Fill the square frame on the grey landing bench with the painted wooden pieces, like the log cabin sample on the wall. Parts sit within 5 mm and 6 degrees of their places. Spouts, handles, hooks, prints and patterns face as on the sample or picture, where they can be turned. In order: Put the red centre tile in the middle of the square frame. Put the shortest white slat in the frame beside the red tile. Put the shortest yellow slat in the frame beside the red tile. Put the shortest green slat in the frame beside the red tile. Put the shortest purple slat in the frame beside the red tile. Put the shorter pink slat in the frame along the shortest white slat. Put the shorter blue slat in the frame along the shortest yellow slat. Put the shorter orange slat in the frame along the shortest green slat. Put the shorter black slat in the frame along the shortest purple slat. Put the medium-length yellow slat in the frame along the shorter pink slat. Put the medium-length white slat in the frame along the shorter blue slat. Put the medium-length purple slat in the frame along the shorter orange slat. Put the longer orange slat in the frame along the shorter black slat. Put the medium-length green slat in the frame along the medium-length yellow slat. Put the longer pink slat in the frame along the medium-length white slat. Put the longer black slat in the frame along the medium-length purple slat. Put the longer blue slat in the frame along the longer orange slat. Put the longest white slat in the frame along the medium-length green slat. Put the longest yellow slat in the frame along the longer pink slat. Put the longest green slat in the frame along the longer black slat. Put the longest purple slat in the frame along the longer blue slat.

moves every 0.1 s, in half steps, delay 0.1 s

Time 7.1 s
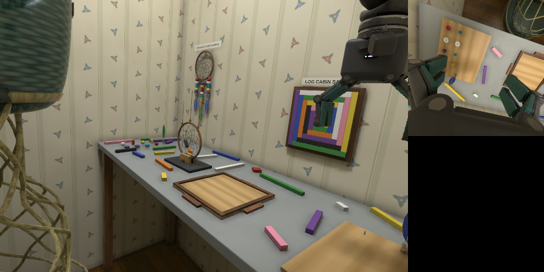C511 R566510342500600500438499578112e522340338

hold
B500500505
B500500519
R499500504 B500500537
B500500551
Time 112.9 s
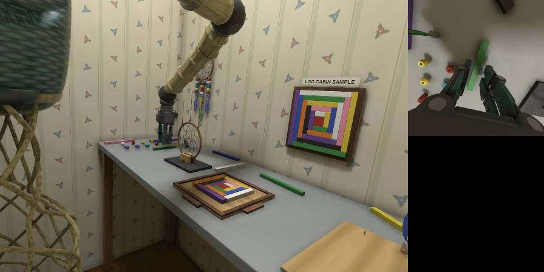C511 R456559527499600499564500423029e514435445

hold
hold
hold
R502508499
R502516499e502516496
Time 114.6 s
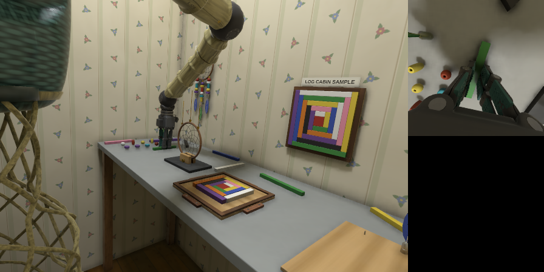C511 R457564526499600499563500423015e514438445

R549470458500516500500e553468460
R591468423500532500500e587458431
R609470410501540502500
R607472414498544501500e583454417
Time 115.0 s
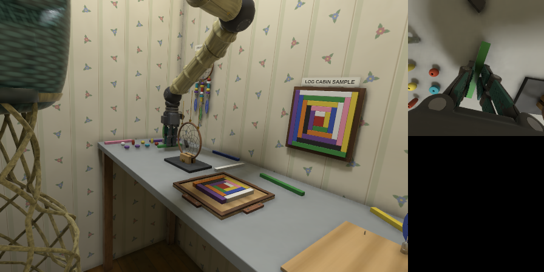C511 R470558516499600501551501414015e529429433

R602476417497550499500e578462413
R600482418497554499500e571468412
R602488417498556501500e565472411
R600496411498556501500e564482405
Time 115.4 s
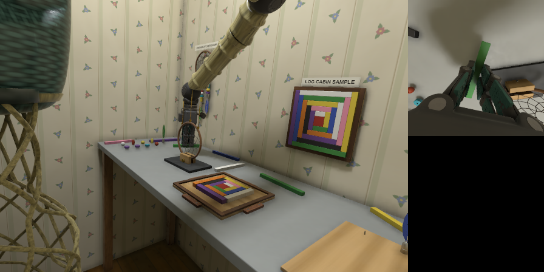C511 R491554498499600501516501401015e544422414

R593500406497556502500e561488400
R584506400493556504500e553492402
R574508394488556507500e550500397
R566508389486554511500e543502398
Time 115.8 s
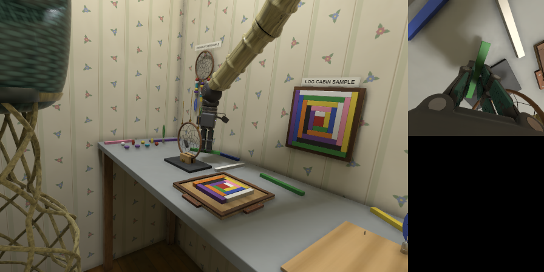C511 R511554477496600499474498404015e556420392

R560512384484552512500e540506393
R557510383481550511500e534508398
R553510379480548510500e528506396
R549506381481542507500e524504397
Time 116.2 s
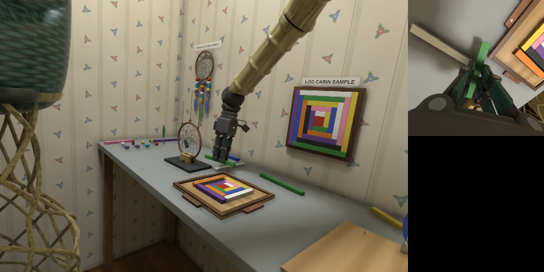C511 R524556452485598490440483422015e564421369

R549504381484532505500e519504392
R545504390489524502500e512498401
R533506416e507502423
R521502450
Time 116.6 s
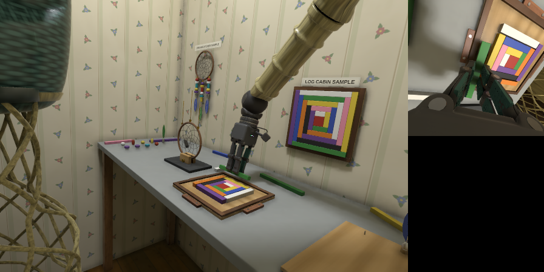C511 R535558427479597485424475440015e567421347

R510502478
R501500495500500500500
hold
hold
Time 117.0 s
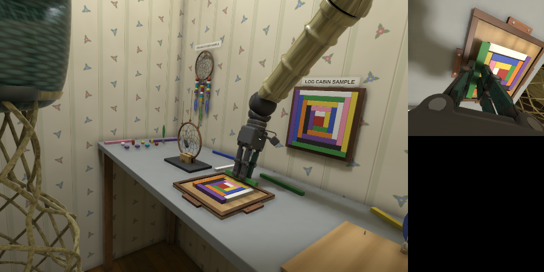C511 R536558422479597485424475440015e567422344

R500506500
R499512498
R498514497497500499500
R496512498
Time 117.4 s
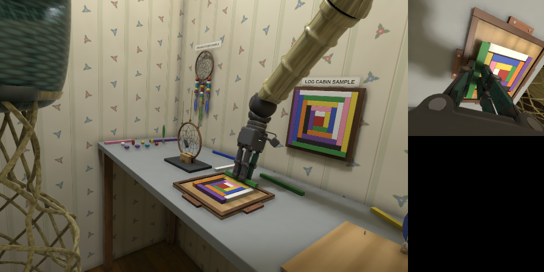C511 R536560422479597485424474440015e567422345

R496510498500500500500
R496506498
R499502498
R500500500500500500511
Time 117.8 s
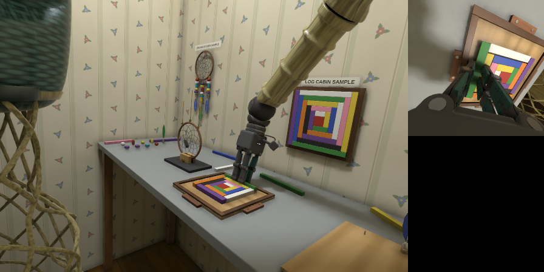C511 R536562421479597485424474440015e567423346

R498500501
hold
hold
R498498501
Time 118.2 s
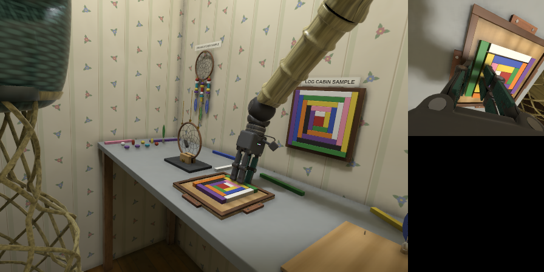C511 R536562421479597484424474440027e567423346

R497486502
R486472504502500499500
R443458518506500494503e498480504
R399452534509498488503e495474531
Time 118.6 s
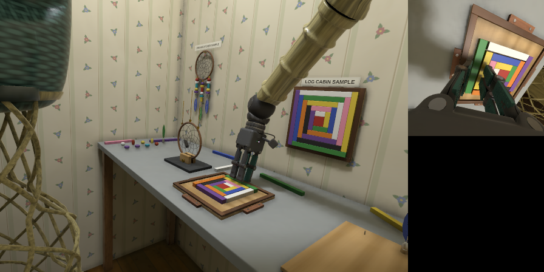C511 R534558422480597486424475440027e567420346

R378452546513492483503e493468561
R381458554517486482503e490466579
R384466559517478482503e485474598
R388474562515472486500e475486616
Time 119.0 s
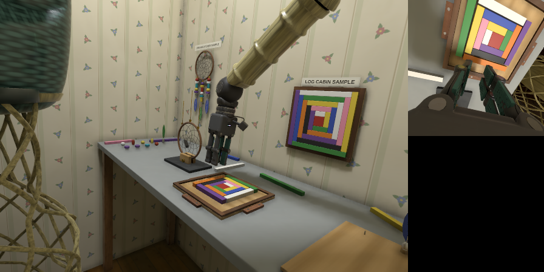C511 R509549433493600495427492432030e565414363

R387480569511468491500e466494629
R388486573505466497500e457498634
R389490575502462499500e450498633
R393492577501460502500e443496629
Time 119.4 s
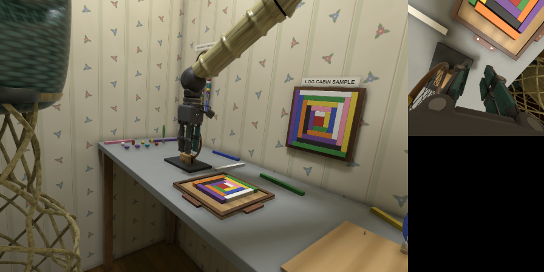C511 R484545448500600501445501416030e556412391

R394496579499460503500e434502627
R398500583500458500500e430506620
R401502587501458502500e425508611
R401504587501456502500e421510605
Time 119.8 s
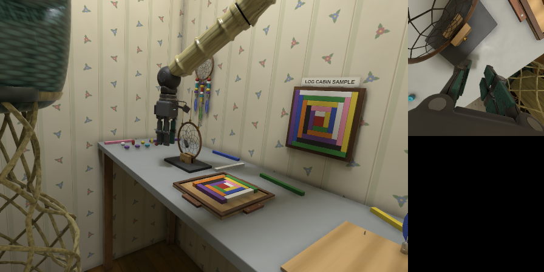C511 R462544465500600500474500403030e540413418

R403508587501456502500e420518596
R404510592501456502500e419524589
R407512594503458501500e418526581
R408514596503458501500e413530576
